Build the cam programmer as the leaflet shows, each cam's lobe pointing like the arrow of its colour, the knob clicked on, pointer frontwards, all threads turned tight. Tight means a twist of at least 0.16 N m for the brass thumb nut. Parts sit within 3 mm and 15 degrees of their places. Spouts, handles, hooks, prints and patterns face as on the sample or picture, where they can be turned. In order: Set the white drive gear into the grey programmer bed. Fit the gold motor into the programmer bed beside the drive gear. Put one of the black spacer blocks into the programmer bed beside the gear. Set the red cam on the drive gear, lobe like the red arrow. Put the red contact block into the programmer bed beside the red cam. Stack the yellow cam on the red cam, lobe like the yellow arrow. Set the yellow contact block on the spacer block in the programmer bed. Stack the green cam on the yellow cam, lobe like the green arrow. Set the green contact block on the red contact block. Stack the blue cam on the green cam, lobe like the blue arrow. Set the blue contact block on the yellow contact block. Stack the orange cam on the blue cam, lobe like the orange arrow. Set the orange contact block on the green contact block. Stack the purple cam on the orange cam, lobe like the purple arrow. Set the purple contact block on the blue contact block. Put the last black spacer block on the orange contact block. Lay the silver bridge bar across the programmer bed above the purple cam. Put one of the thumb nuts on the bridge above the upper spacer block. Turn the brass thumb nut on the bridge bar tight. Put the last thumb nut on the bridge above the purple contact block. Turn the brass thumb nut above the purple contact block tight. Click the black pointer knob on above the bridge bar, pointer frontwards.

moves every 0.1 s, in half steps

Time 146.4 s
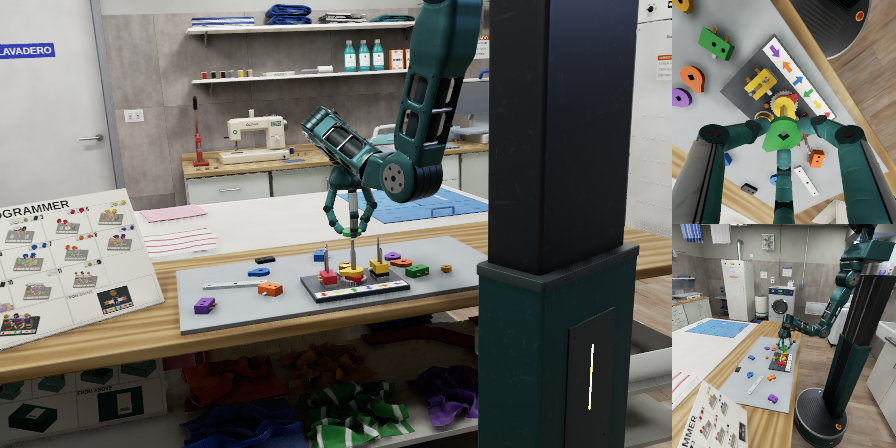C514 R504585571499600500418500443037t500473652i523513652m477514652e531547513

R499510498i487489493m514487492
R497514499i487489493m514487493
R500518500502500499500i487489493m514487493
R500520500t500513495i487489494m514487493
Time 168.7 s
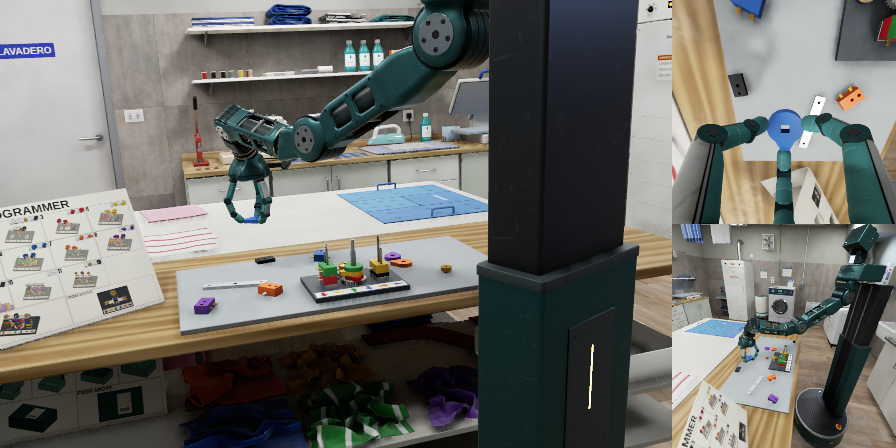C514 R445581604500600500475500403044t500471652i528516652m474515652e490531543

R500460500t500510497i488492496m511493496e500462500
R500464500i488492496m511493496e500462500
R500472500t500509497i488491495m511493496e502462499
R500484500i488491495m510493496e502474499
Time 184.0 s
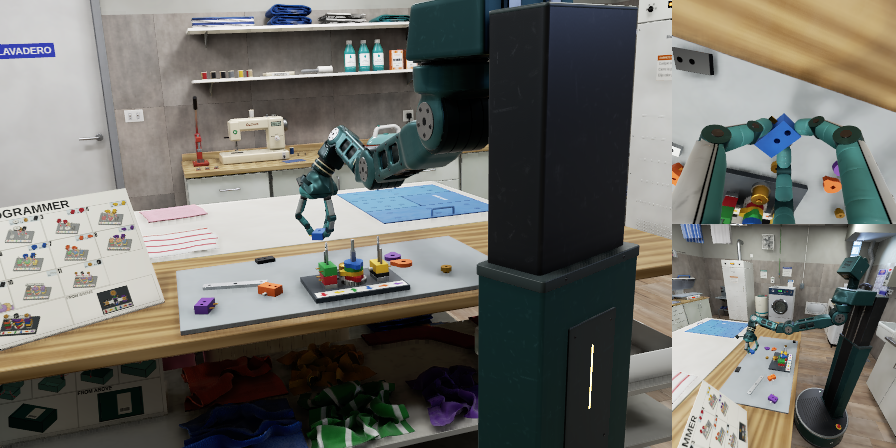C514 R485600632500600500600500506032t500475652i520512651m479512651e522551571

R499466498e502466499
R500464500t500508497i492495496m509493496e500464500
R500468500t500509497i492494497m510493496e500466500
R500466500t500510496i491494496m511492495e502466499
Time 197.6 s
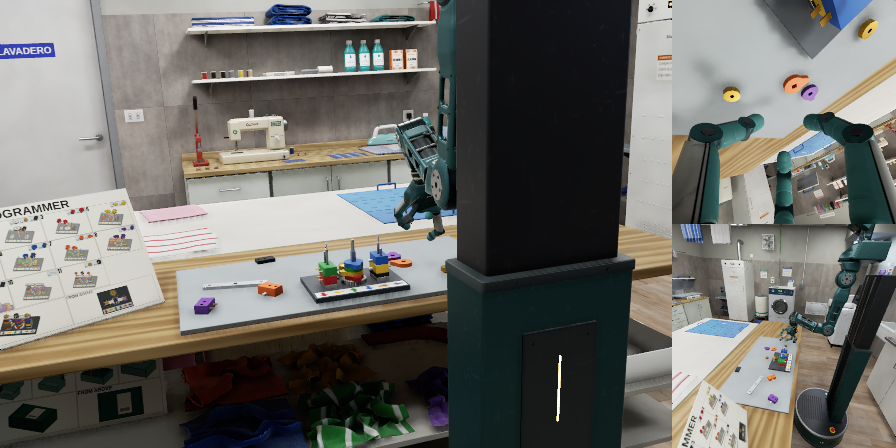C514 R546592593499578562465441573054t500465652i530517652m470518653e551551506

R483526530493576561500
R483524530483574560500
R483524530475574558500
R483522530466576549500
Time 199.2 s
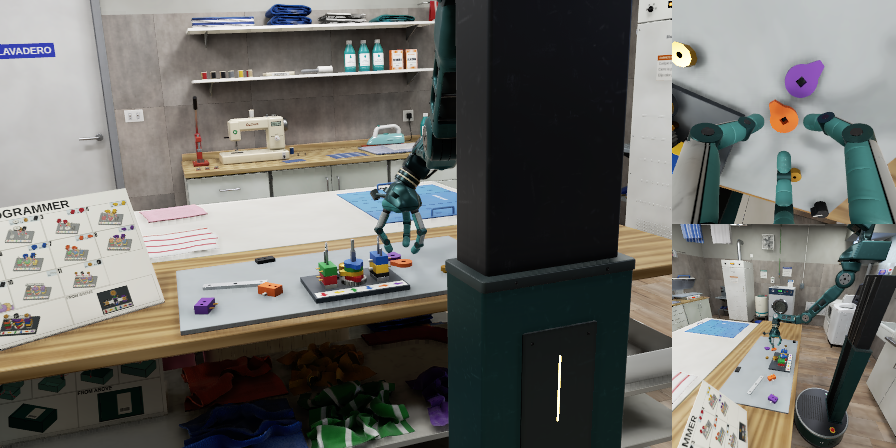C514 R536607608500600500598500522054t500465652i530517652m470518653e553535547

R500532500
R500536500
R500532500t500503500i498499500m503498500
R501522502t500505500i496498500m505497500
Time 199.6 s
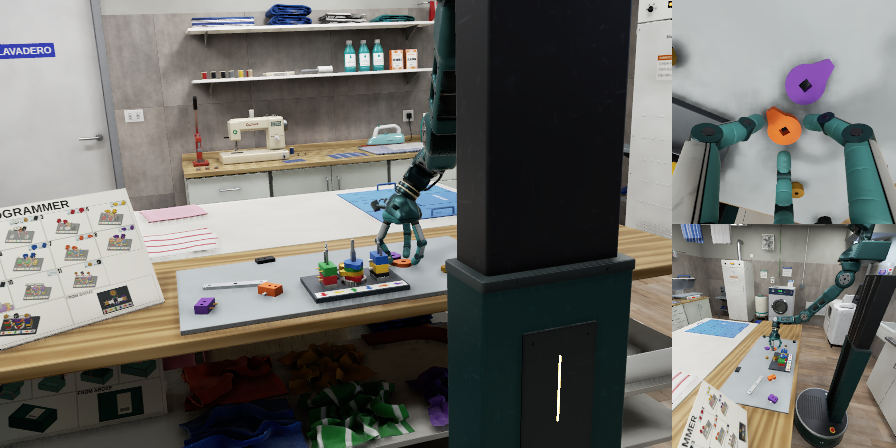C514 R536615608500600500598500522051t500466652i530517652m471517653e553533550

R500514500t500505500
R500508500t500505500i496498500m505497500
Rt500505500i496498500
Rt500505498i493496497m508495497
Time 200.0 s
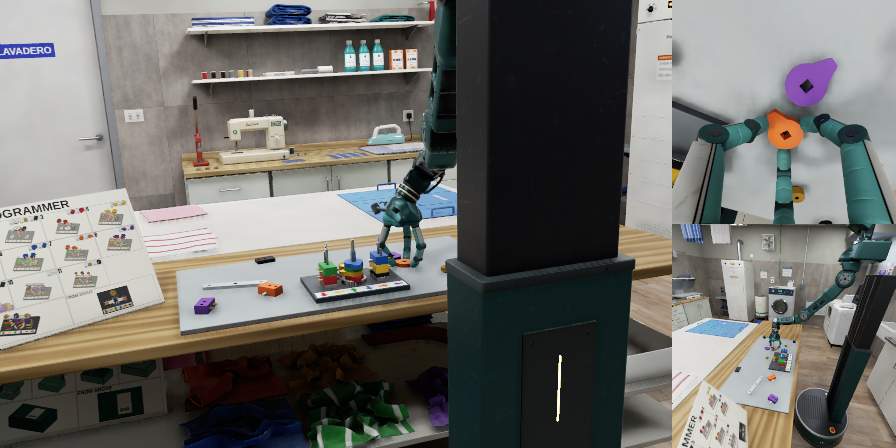C514 R537616608500600500598500522042t500471653i526515653m474515653e553532551

Rt500515494i480489491m521488490
Rt500523489i471483483m529484483
R500502500t500520491i474485486m525486486
Rt500518492i475485487m523487488
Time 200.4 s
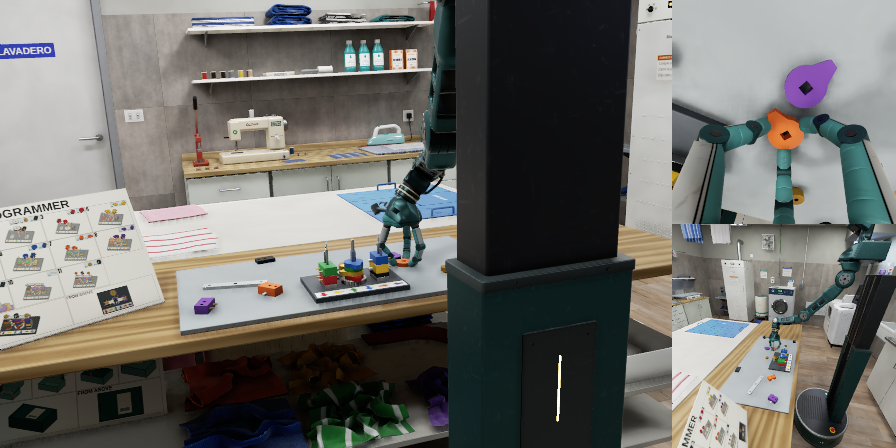C514 R536616608500600500598500522037t500474651i525514652m478513651e553532551

Rt500516493i477486488m521488489
hold
Ri477487489
R500490500
R499474498503500501500t500515494i478487489m521489490
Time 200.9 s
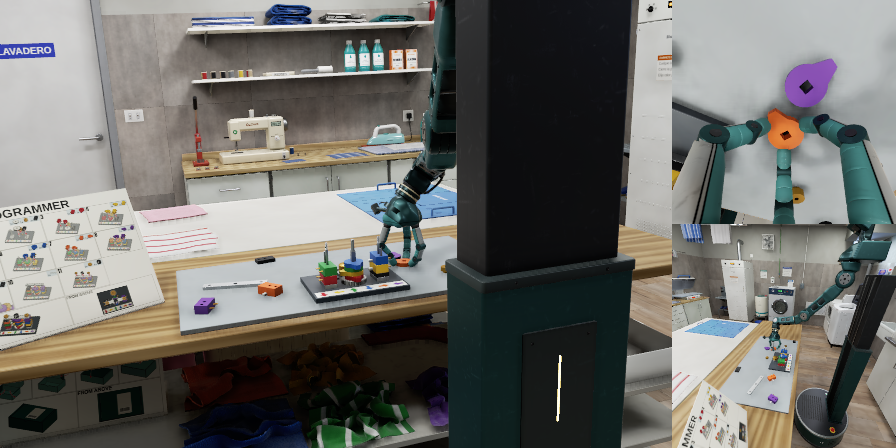C514 R537616608500600500598500522037t500474651i525514652m478513651e553532551

R495454496510488501500
R492440486521470500500
R486434480530456499500i477486489m520489490
R483434473539444496500i478486489m520489490
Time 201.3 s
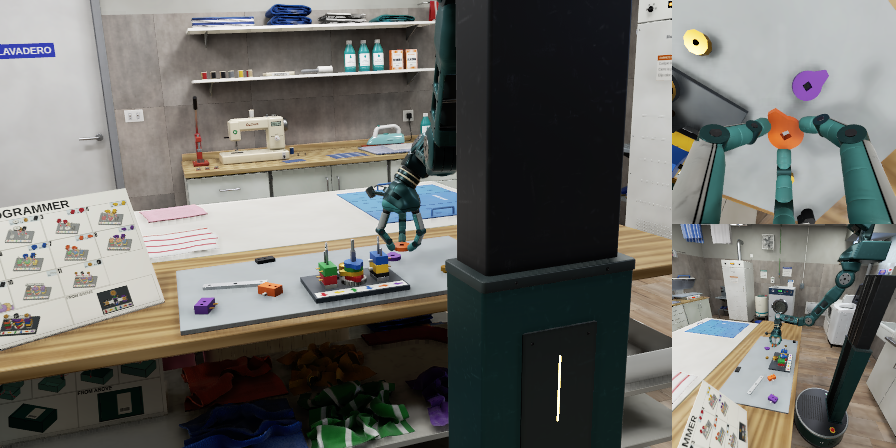C514 R535604606498599514592496540037t500474651i525514652m478513651e553540539

R479434471549434493500m520490490
R478434469555428487500m520490490
R478436469560428480500m520490491
R475444468556428473500m520490491
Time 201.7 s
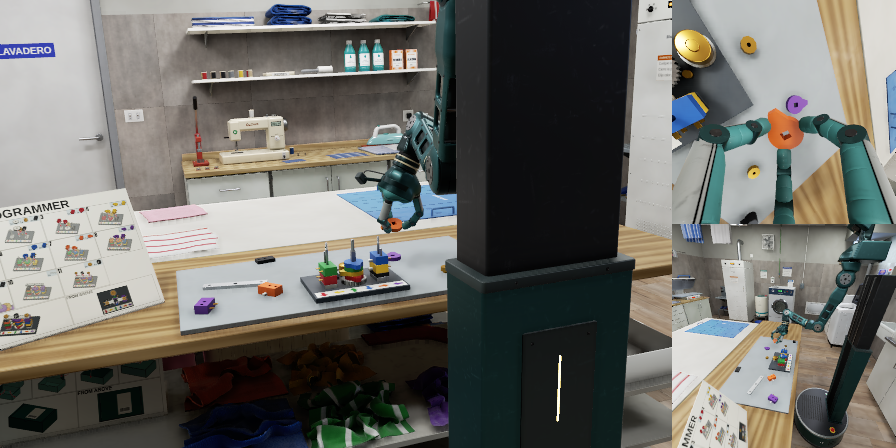C514 R530589600490586550559465572037t500474651i525514652m478513651e551548520

R474456466549428465500m520490491
R472468467543428458500i478487489m520490490
R471480468536426450500t500514494i478487489m520490490
R471486468529426445500i478487489m520490490
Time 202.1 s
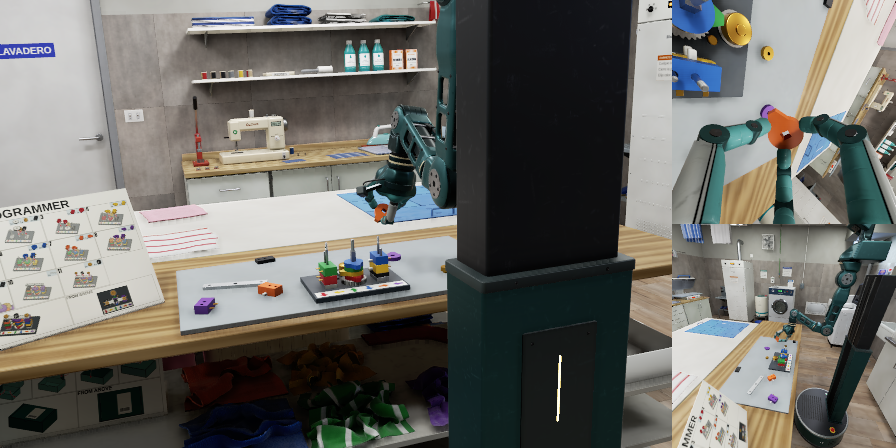C514 R524581594480570568500430572038t500474651i525514652m477513651e551551507

R471490468525428442500i478486489m520491490
R471494468519428441500t500515494i478486489m520490490
R471498468513428438500i478486489m520490491
R472500470506428437500i478486489m521491491
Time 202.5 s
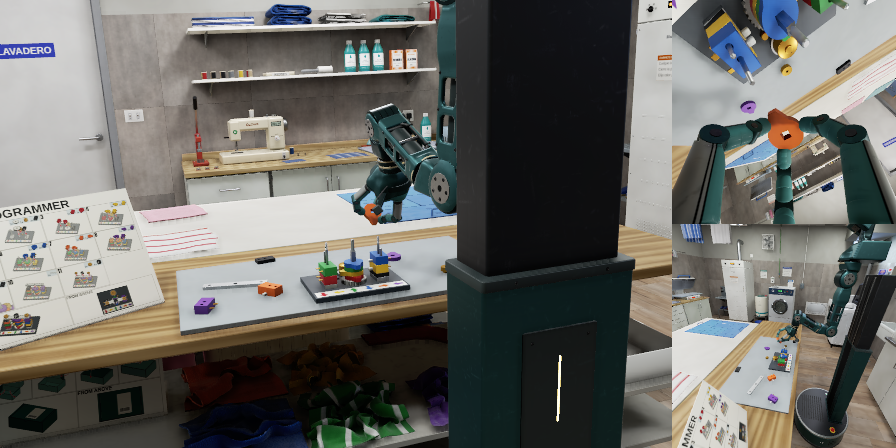C514 R517579586473571565435437542038t500474651i525514652m478513651e551551501

R473502472500426438500i478486489m520491491
R474504474492424440500i478486489m520491490
R472504475484424443500t500514494i479486489m520491490
R473504476476424445500i479486489m520491491
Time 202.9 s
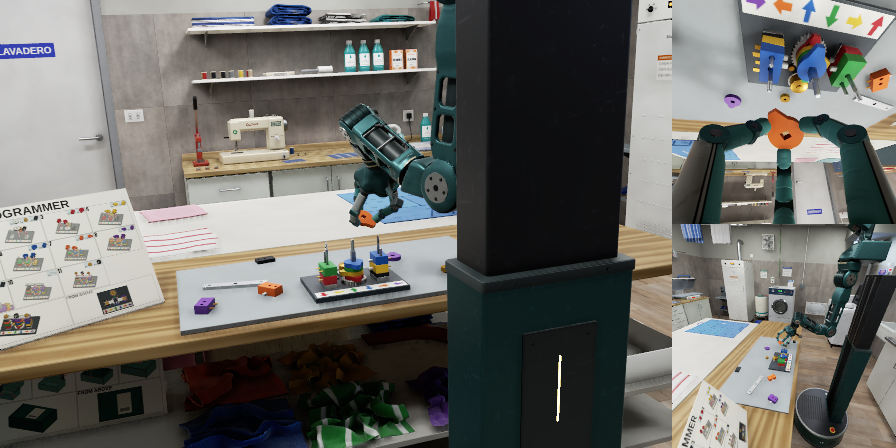C514 R511580579476586546403476494038t500474651i525514652m478513651e547551504

R473506476472424449500i478486489m520491491
R474506478468426456500i478486489m520491491
R478506481468430463500i478486489m520491491
R484508484473444472500i478486489m520491491
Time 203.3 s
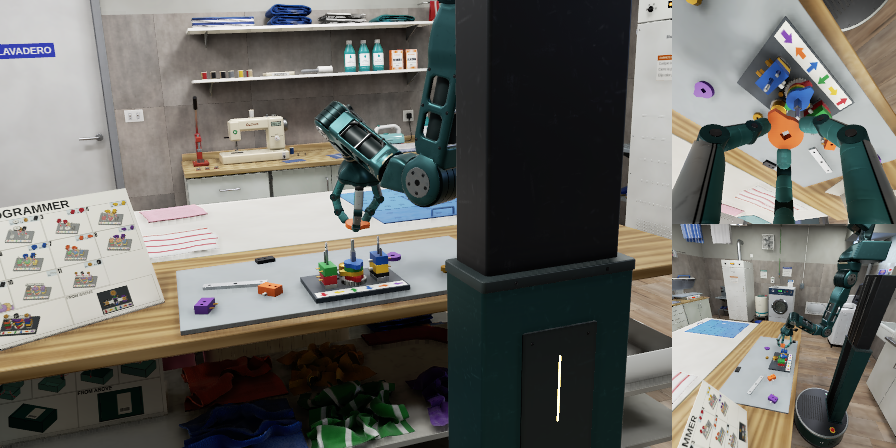C514 R506582574491598515417501444038t500474651i525514652m478513651e539549511

R489510488479458482500i478486489m521491491
R492510493485474490500i478486489m521492491
R497512495490486494500i478486489m521492491
R498510497494494497500i479486489m520492490
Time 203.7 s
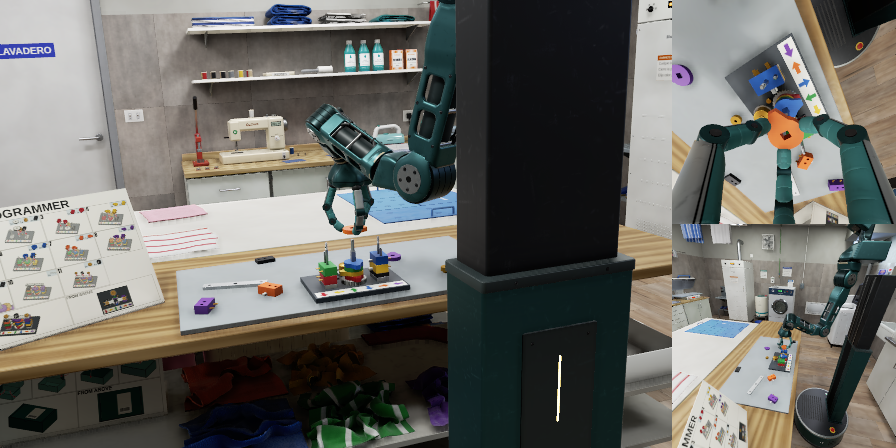C514 R504584572499600501432500427038t500474651i525514652m477513652e537548513

R500508500t501514494i479486489m520492491
Rt501514494i479486489m520492491
R500502500t501514494i479486489m521492491
Rt501514494i478486488m521492490
Rt501514494i478486488m520492490
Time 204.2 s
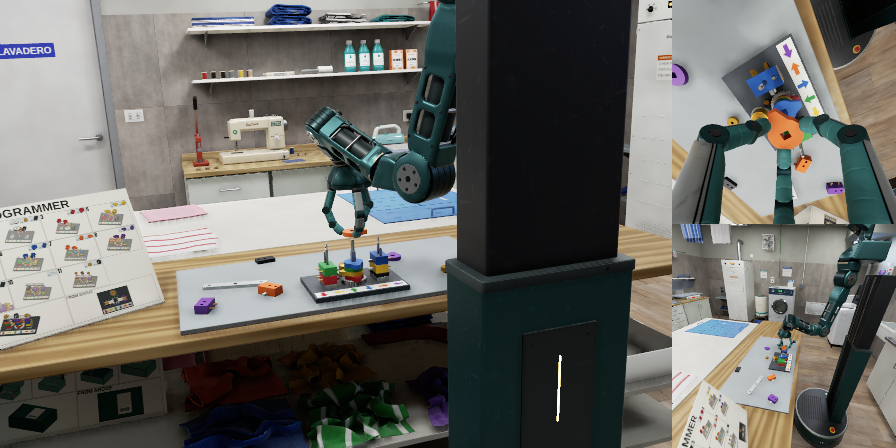C514 R504585571500600500432500427038t500474651i525514652m478513652e537548514

Rt501514494i478485488m520492490
R498504501t501515494i478485488m521492490
R499510503t501515494i478485488m521492491
R499516503497500499500t501515494i477485488m521492491
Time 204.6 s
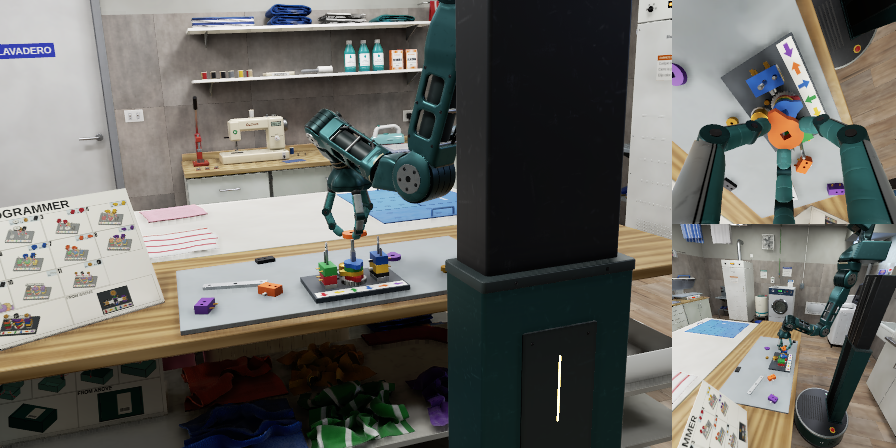C514 R504587572500600500432500427037t500474651i525514652m478513651e537548514

R500518500t501515494i478485489m521492491
R500520500500500500500t501515494i479486489m521492491
R500522500t501514494i479486489m521492491
R500522500t501514494i479486489m520493491
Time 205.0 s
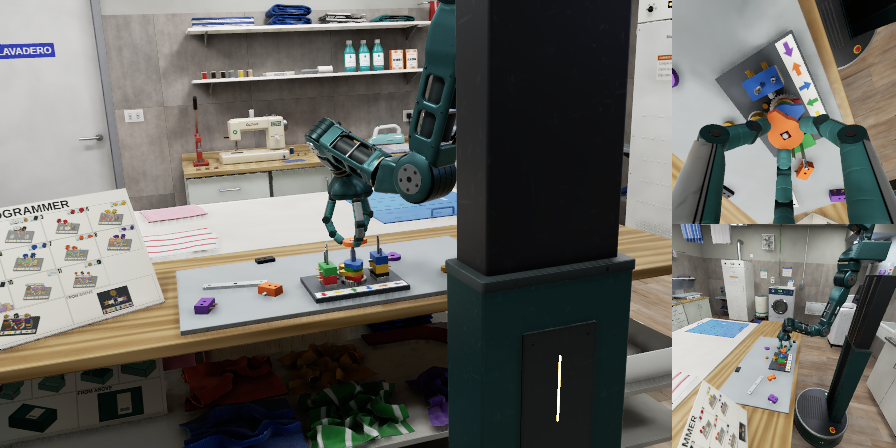C514 R504592572500600499432499427038t500474651i525514652m477513652e537548513

R500524500t501514494i478485488m520493491
R500528500t501514494i478485488m520493491
R500534500t501515494i478485488m521493491
R500532500t501515494i478485488m521493491
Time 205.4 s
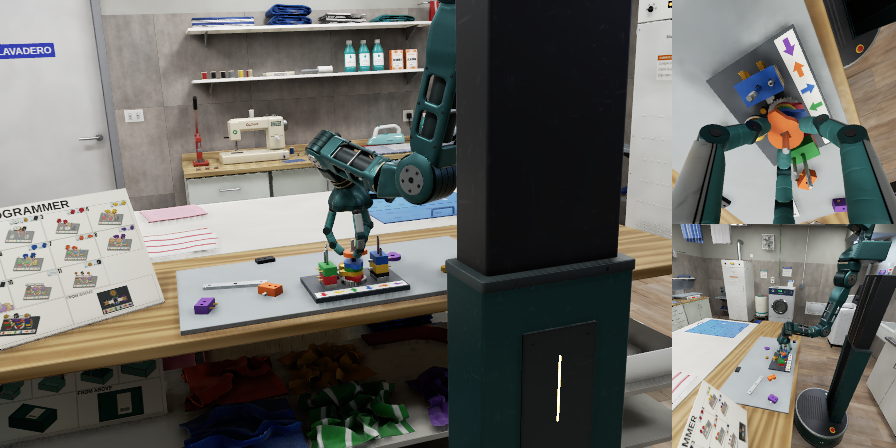C514 R504598572500600499432499427038t500474651i525514652m477513652e538548512

R500526500t501514494i478485488m521493491
R500514500t501514494i479485489m520493491
Rt501514494i478485488m520493491
Rt501514494i479485489m520493491
R500502500t501515494i478485488m521493491
Rt501512495i482487491m517494493
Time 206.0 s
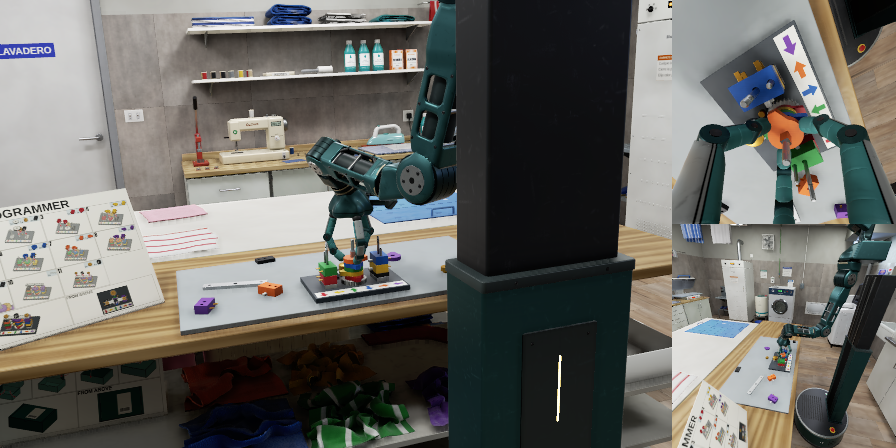C514 R504601572500600499432499427038t500474651i525514652m477513652e538548512

Rt500505498i492494497m508497497
Rt500499500i500500501m499500500
Rt500499500i501501500
Rt500499500i501501500m499501500
R500494500t500498500i502501500m499501500
R502484499t500496500i504502500m496502500
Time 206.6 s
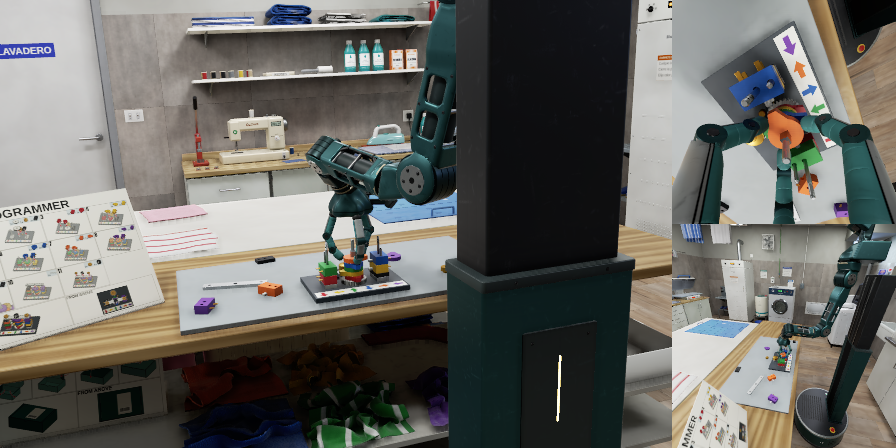C514 R504600572500600499432499427044t500470652i527516652m475514652e538548512

R500464500t500495500i505503500m495503500
R499446498i503502500
R492438498500498500500t500497501
R478440498500492500500t500500501i499500501m500500501
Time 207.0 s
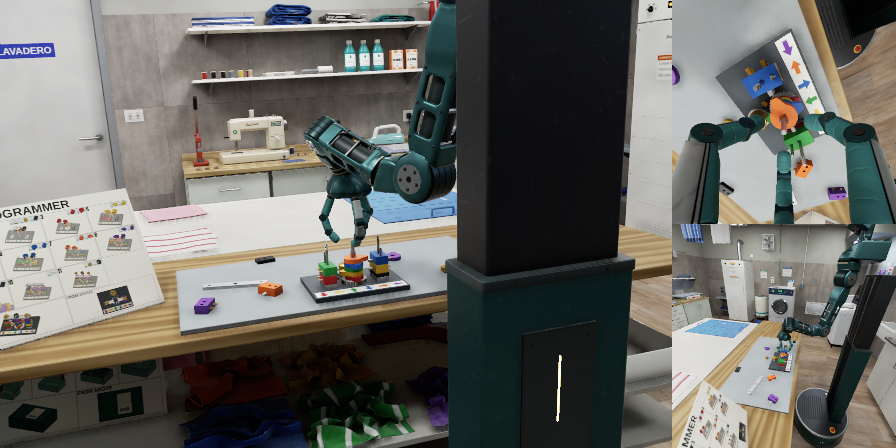C514 R503588571500600499433500426053t500465652i531518652m470517652e537548513

R447456495500482500500t500501500i498499500m502499500
R415478492500472500500t500508498i491495497m510494497
R393500489500466500500t500501500i499500500m501500500
R386518489500466500500i500500501
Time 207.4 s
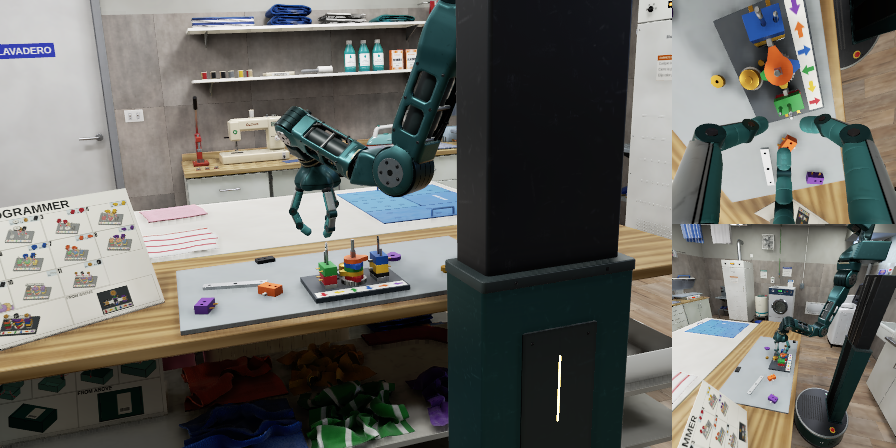C514 R483585570501600500451500413044t500469652i527515651m475514651e528545516

R391540490500470500500
R403560490501474502500
R417574492501478502500
R432576493501482502500
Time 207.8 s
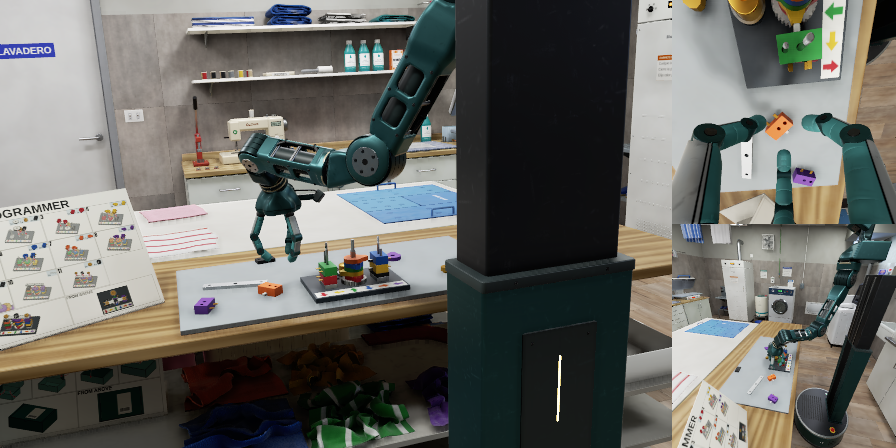C514 R463598567502600500468500405049t500467652i528516653m472516652e516540518

R451564495500488504500
R471548498500494504500
R488528500501498502500
hold
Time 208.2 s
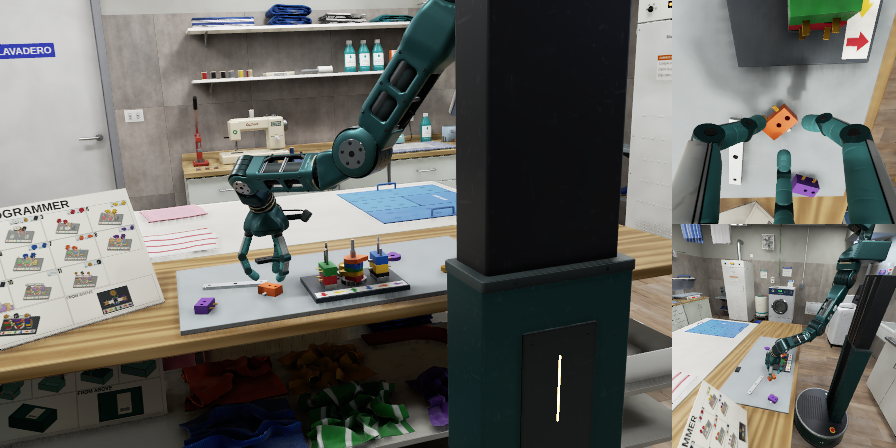C514 R458607567500600500472500404049t500467652i528516653m472516652e510536519

hold
hold
hold
R500514500
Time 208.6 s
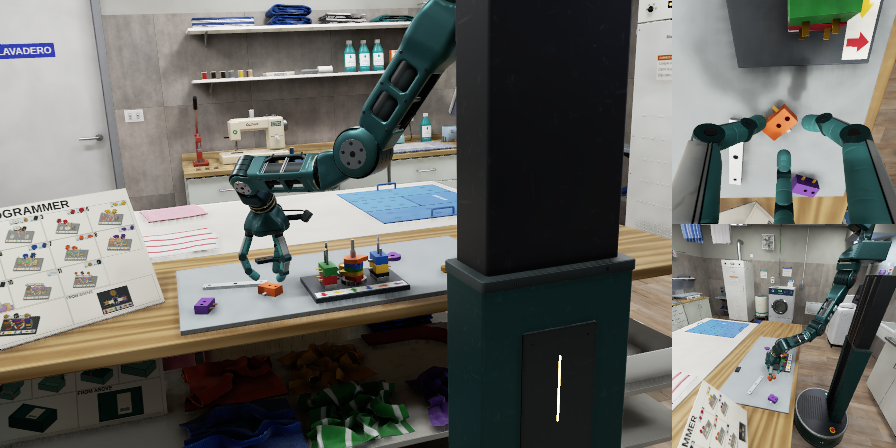C514 R458607567500600500472500404049t500467652i528516653m472516652e510536519

R500528500
R500532500
R500526500t500503500i497498500m502499500
R500518500t500505500i495497500m504498500
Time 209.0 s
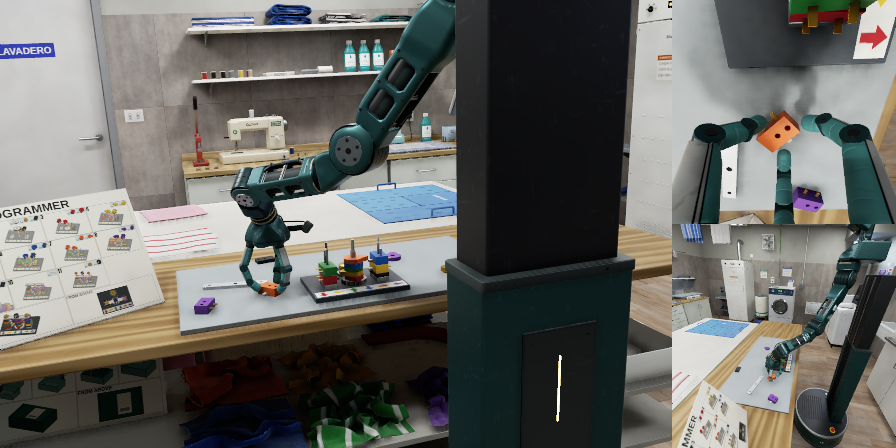C514 R458613567500600500472500404046t500469652i527516653m473516652e509535520

R500512500t500505500
Rt500505500i495497500m504498500
R500504500t500501500i499499500m501500500
Rt500507497i490494496m509495496
